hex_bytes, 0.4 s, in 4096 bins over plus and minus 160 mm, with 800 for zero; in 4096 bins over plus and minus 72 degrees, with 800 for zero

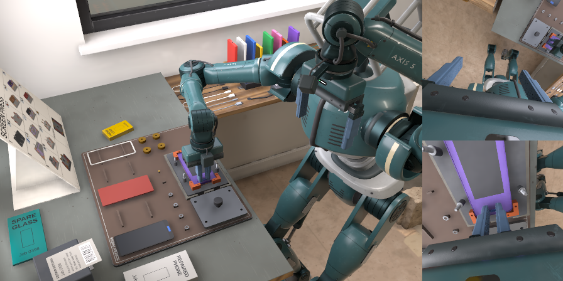R -37 895 916, 0 100 0, 92 0 39, 13. L 207 500 647, 0 100 0, -56 0 83, 110. Base. Camera 936, -1 64 77, 100 2 0

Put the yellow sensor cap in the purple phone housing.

8008007E1800800800BDD800800800800800800000800800800
